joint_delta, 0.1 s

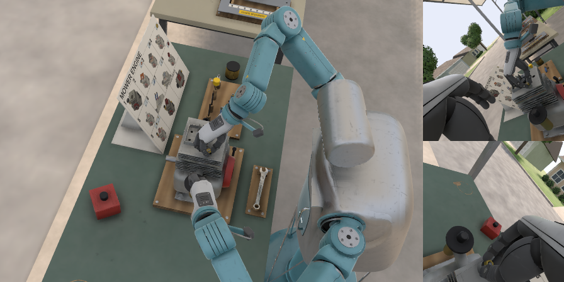R joints 143 27 -105 117 87 -61 68, 480 -25 1016, 0 -1 -100, 90 45 0, 5, tips 15 36 124, 21 56 126, 4 57 125. L joints 106 65 -53 105 123 -73 -20, 479 211 1128, 13 -32 -94, -35 87 -34, 82, tips 15 2 125, 21 -96 126, 4 -96 125. Torso joints 185. Base. Camera 459 779 2169, 1 -59 -81, -99 -14 9

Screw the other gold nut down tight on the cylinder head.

R551400471473516377802495t502510497i499494498m500497498 L500500500500500500500500t500500500i500500500m500499500 B500500500
